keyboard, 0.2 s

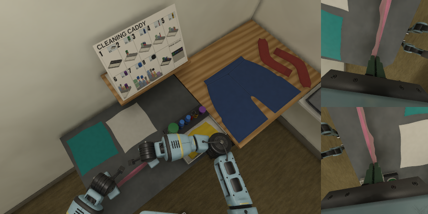R -53 1024 153, 0 100 2, -60 -1 80, 2. L -226 1024 20, 0 100 -1, 60 -1 -80, 2. Base. Camera 1210, 0 92 40, 100 0 0

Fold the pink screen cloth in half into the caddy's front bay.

R> d20 w13 x2 L> d20 w13 x2
